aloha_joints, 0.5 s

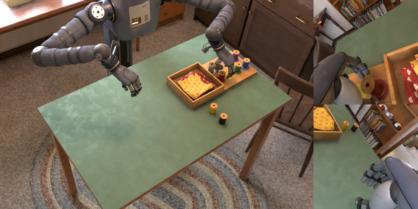R joints 46 74 -30 123 84 -68 8, 472 -275 173, 7 5 -100, 81 57 9, 29, tips 15 25 124, 21 69 125, 4 69 125, -13 70 121, -27 72 110. L joints 63 52 -66 117 40 -91 76, 541 238 67, 0 0 -100, -94 -34 0, 46, tips 15 -17 124, 23 -77 126, 7 -77 125, -10 -41 65, -21 -39 59. Torso joints 643. Base. Camera 1394 -838 1310, -52 40 -75, 57 82 4
[1.105, 0.904, -1.151, 2.035, 0.702, -1.597, 1.332, 0.48, 0.015, -0.017, 0.124, 0.023, -0.077, 0.126, 0.007, -0.077, 0.125, -0.010, -0.041, 0.065, -0.021, -0.039, 0.059, 0.809, 1.294, -0.530, 2.145, 1.470, -1.194, 0.134, 0.31, 0.015, 0.025, 0.124, 0.021, 0.069, 0.125, 0.004, 0.069, 0.125, -0.013, 0.070, 0.121, -0.027, 0.072, 0.110, 0.643, 0.000, 0.000, 0.000]

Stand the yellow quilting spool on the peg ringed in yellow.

[1.131, 0.903, -1.129, 2.043, 0.733, -1.629, 1.318, 0.47, 0.015, -0.017, 0.124, 0.023, -0.078, 0.126, 0.007, -0.077, 0.125, -0.010, -0.040, 0.066, -0.021, -0.039, 0.059, 0.809, 1.294, -0.530, 2.145, 1.470, -1.194, 0.134, 0.31, 0.015, 0.024, 0.124, 0.021, 0.069, 0.125, 0.004, 0.069, 0.125, -0.013, 0.070, 0.121, -0.027, 0.072, 0.110, 0.643, 0.000, 0.000, 0.000]
